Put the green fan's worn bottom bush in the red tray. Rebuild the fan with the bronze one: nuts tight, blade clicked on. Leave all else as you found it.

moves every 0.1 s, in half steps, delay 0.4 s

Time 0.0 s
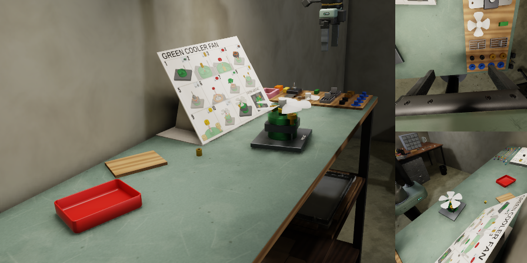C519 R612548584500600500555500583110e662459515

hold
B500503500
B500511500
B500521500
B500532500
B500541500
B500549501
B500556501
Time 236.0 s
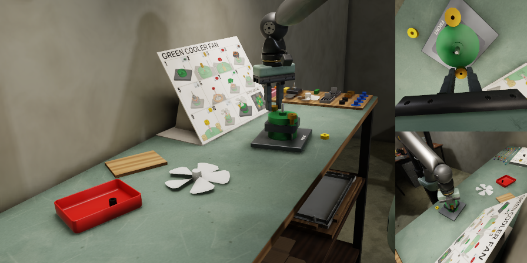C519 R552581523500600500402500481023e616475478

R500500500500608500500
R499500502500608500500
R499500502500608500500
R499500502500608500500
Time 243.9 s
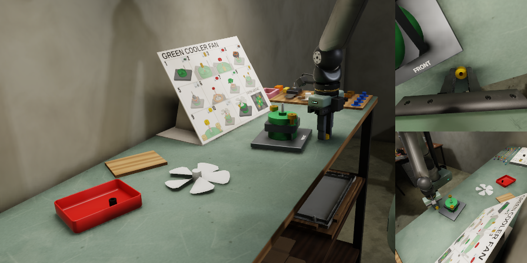C519 R587601511500600500576500565022e606468464

R458412499500482500500
R438418499500478500500
R420430500498478499500
R412450501498476499500
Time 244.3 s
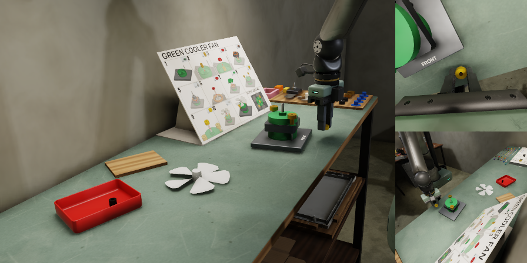C519 R586592511500600500574500568022e609464457

R410472500500474500500
R426492502502476501500
R452508501500478500500
R474512501499484502500
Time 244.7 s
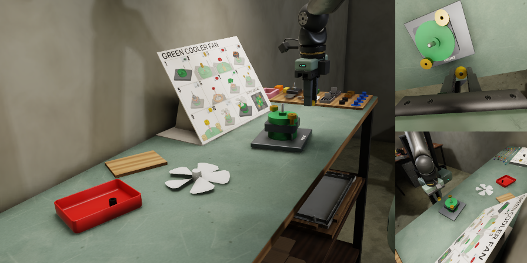C519 R573574511500600500562500578022e610461448

hold
hold
R500500500
hold
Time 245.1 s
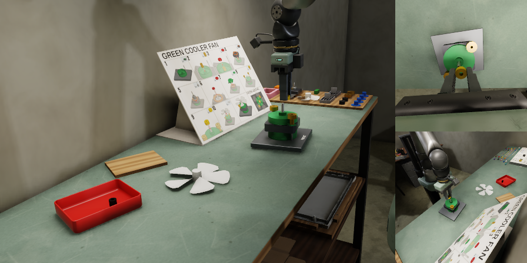C519 R558571511501600500547500588022e605463452

hold
R500502500
R500506500
R501510498
R501510498
R500510500
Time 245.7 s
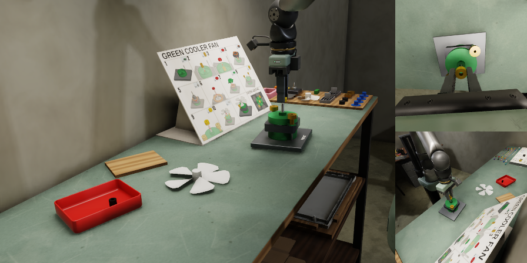C519 R556572511500600500544500590022e604464452

R500512500
R500512500
R500510500
R500510500
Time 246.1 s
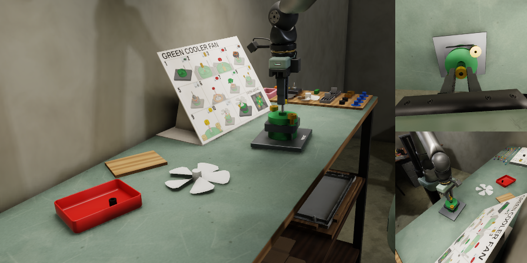C519 R556573511500600500544500590022e604464453

R500512500
R500512500
R500510500
R500510500
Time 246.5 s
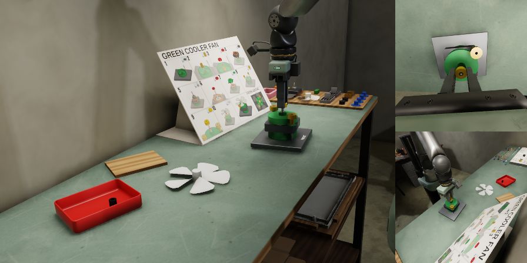C519 R556576511500600500544500590022e603465454

R500508500
R500504500
hold
hold
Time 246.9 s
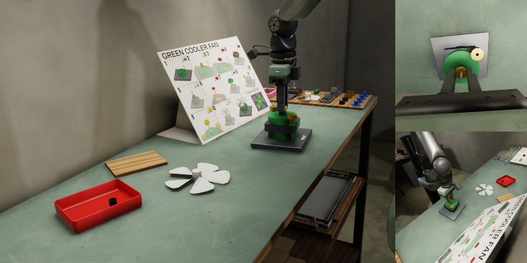C519 R556578511500600500544500590022e602465455

R500502500500500500514
hold
hold
hold
R500490500
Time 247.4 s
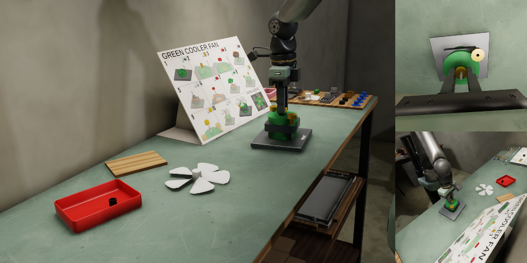C519 R556579511500600500544500590022e602465456

R500474500
R498462499
R497456498
R487462488
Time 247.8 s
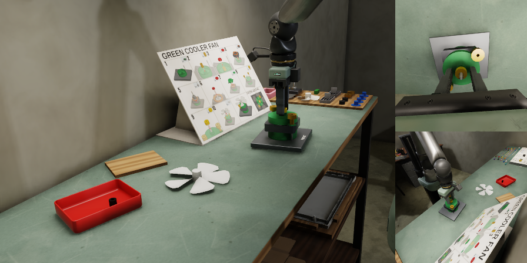C519 R556580511500600500544500590036e602466456

R470474473
R451490458
R437504448
R430516440
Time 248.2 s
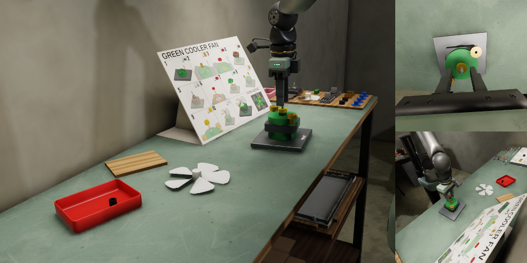C519 R556572511500600500544500590036e604464452

R430522437e473508502
R428526436e468512506
R428528439500500500500
R428530439
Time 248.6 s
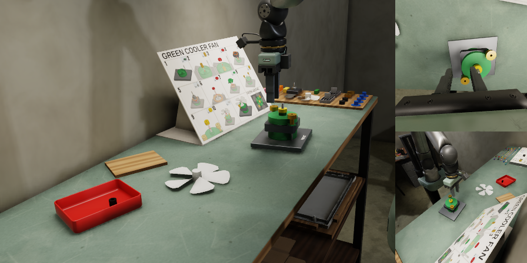C519 R546569502500600500544500590036e602463449

R430532437
R428534439
R428534439
R430534440
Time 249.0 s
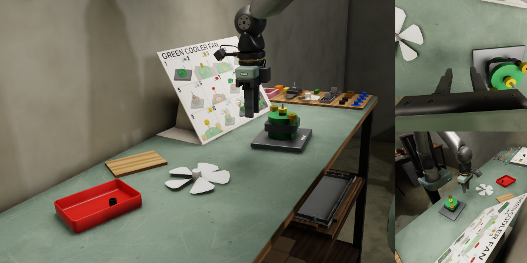C519 R530575489500600500544500590036e594466450

R430536440
R433536442
R438534446
R449528454
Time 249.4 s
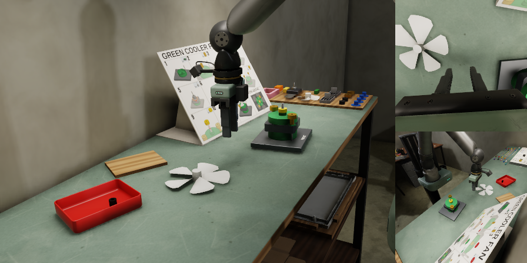C519 R514582475500600500544500590036e583470450

R462520467
R477512480
R490506493
hold
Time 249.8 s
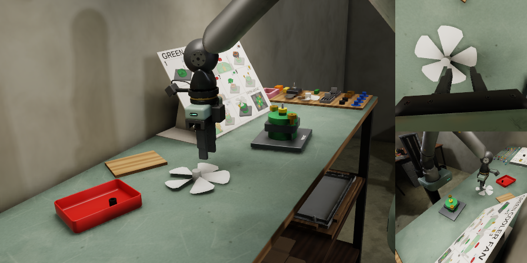C519 R500590462501600500544500590036e571477448

hold
hold
R501510498
R501520498
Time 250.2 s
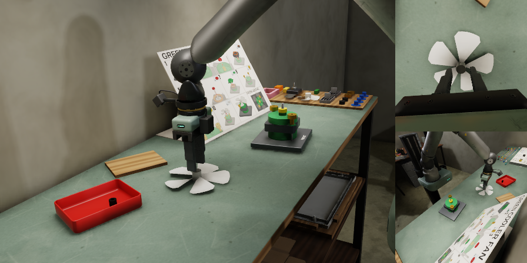C519 R494593457500600500544500590036e566480447

R500522500
R500518500
R500512500
hold
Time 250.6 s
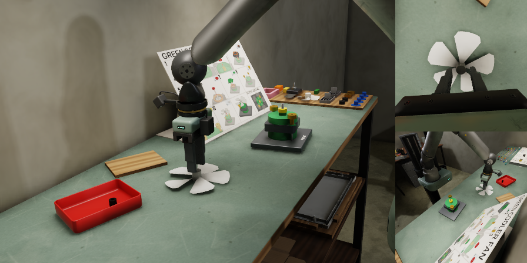C519 R494595457500600500544500590036e566481447

hold
hold
R500500500500500500464
hold
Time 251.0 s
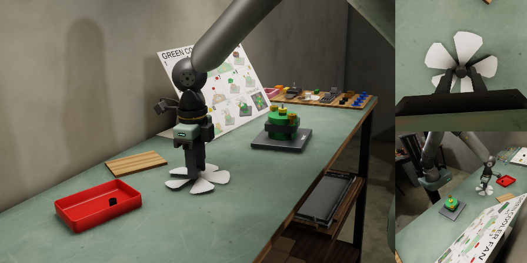C519 R494598457500600500544500590036e564482447

hold
hold
R502492501
R503480502
R513464510
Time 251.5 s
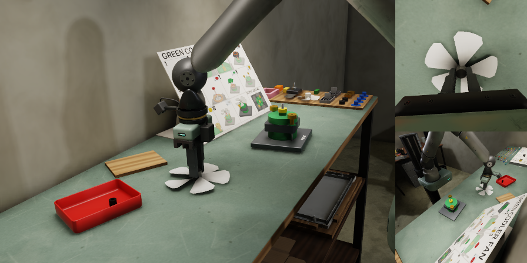C519 R494598457500600500544500590020e564482447

R529450524
R547444540
R559444552
R567448558
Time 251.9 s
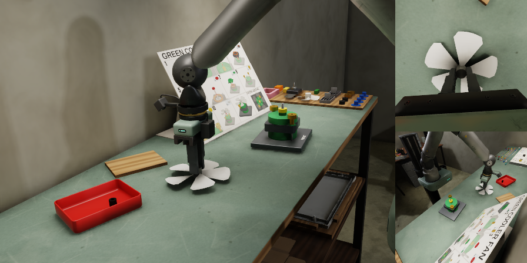C519 R495595458500600500544500590020e565481447

R569450562
R570456563
R573460562
R575462564
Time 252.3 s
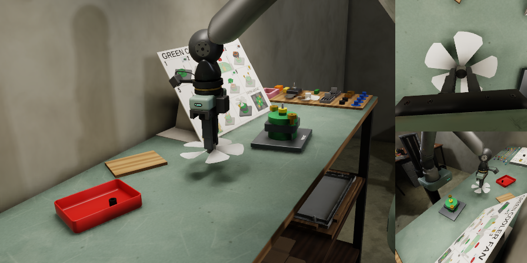C519 R506583467500600500544500590020e576474448

R574466565
R574470565
R575472566
R578476566
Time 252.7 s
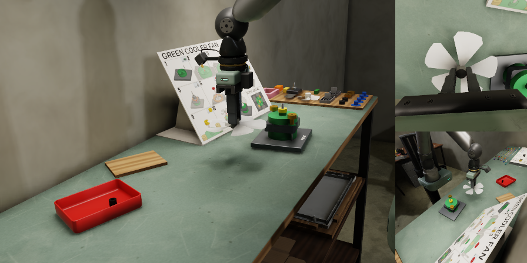C519 R522573481500600500544500590020e589467448

R578480566
R572490564
R566500559
R551512546
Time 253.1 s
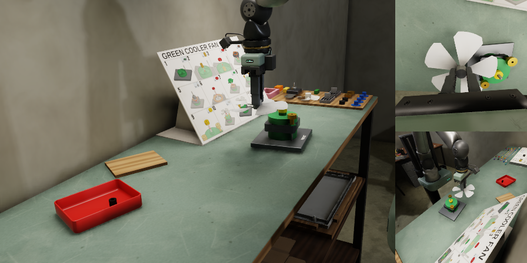C519 R538567495500600500544500590020e599463447

R529522524
R512520511
R505510504
hold
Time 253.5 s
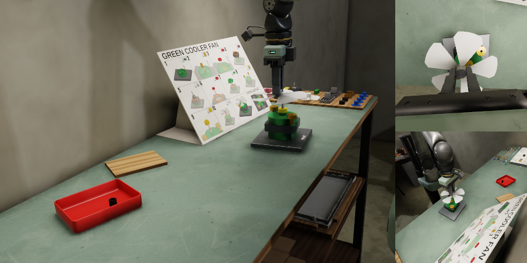C519 R554565509500600500544500590020e605462449

hold
hold
hold
R500502500
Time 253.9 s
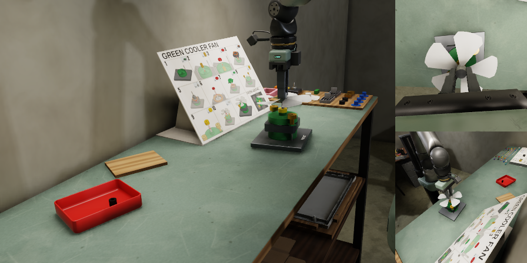C519 R556568511500600500544500590020e605463451

R500504500
R500508500
R500510500
R500512500
R500512500
R500510500
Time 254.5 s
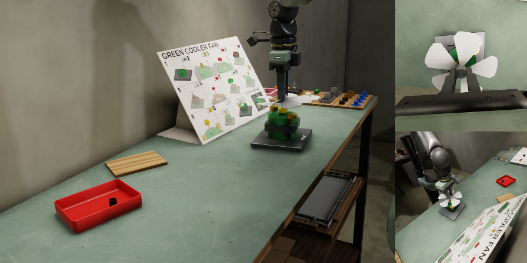C519 R556569511500600500544500590020e605463451

R500508500
hold
hold
R500504500
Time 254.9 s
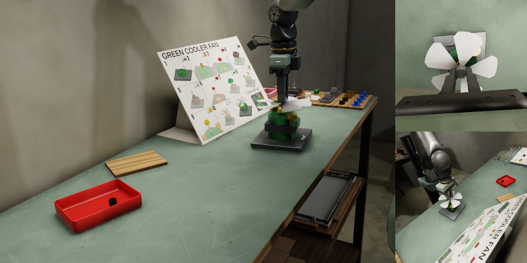C519 R556572511500600500544500590020e604464452

R500510500
R500514500
R500516500
R500520500
R500522500
hold
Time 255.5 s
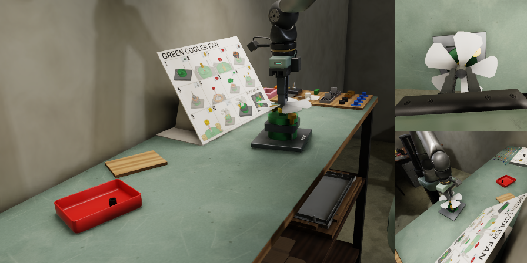C519 R556573511500600500544500590020e604464453

hold
R500514500
R500506500
R501500498
R501494498
hold
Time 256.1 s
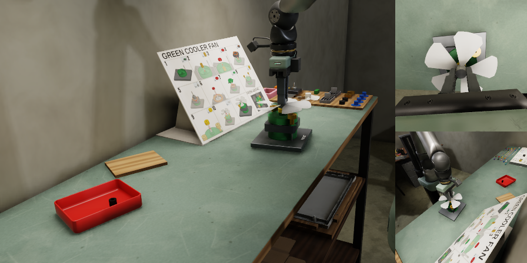C519 R556573511500600500544500590020e604464453

hold
hold
R500494500500500500540
R500494500500500500540
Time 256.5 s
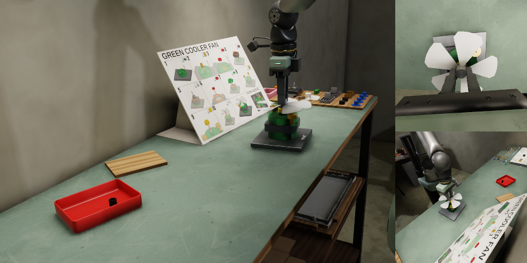C519 R556572511500600500544500590020e604464452

R500496500500500500540
R500496500500500500540
R500486500500500500532
R501476498
R507460490
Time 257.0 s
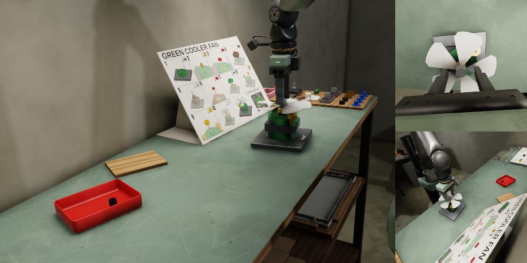C519 R556572511500600500544500590060e604464452

R516448479
R526438469
R529434464
R529440464
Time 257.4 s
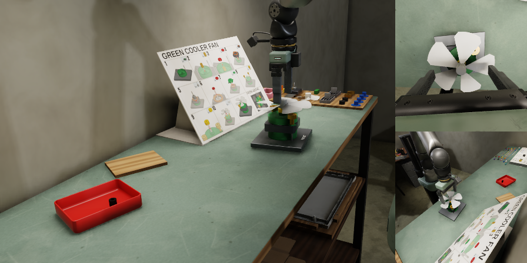C519 R556569511500600500544500590110e605463451

R524452468
R517468478
R511480486
R506490492
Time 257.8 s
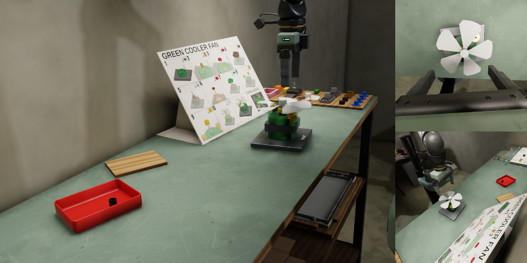C519 R561555505500600500544500590110e612459440

hold
hold
hold
R494510508500500500460
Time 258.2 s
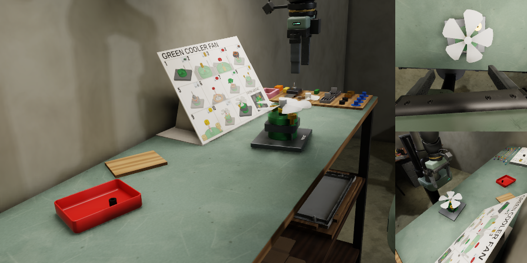C519 R566547500500600500544500590110e617457432

R487524518500500500460
R480538527500500500460
R473546532500500500466
R471550536
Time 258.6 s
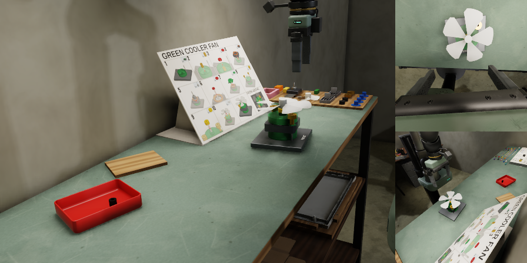C519 R566547499500600500544500590109e617457431

R474550535
R480540527
R486528519
R493514510
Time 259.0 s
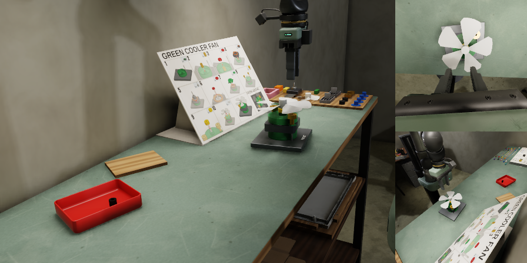C519 R561556506500600500544500590036e612459439

R498504503
hold
hold
R500518500
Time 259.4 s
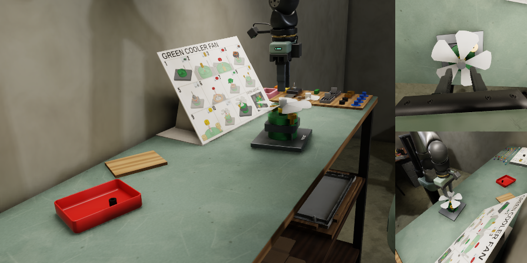C519 R557564511500600500544500590036e606462448

R501538498500498500500
R500542500e496508522
R500534500
R502520501
hold
